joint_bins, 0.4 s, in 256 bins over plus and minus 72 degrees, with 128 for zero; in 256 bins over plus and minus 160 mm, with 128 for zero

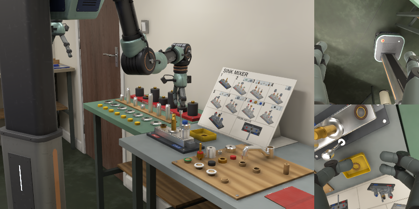R joints 9 4 87 4 -96 -40, 473 -262 123, 0 0 -100, 77 63 0, 40, tips 0 -30 130, 12 28 131, -12 28 131. L joints -43 141 119 -70 30 -52, 412 362 322, 0 0 -100, 0 -100 0, 126, tips 0 75 145, 12 -74 147, -12 -74 147. Torso joints 944. Base. Camera -973 -981 531, 84 48 -24, 50 -87 0

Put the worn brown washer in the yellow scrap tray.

114 116 133 116 136 145 82 128 128 128 128 128 128 128 128 128 127 129 127 129 128 127 255 128 128 128 128 128 128 128 128 128 128 128 128 128
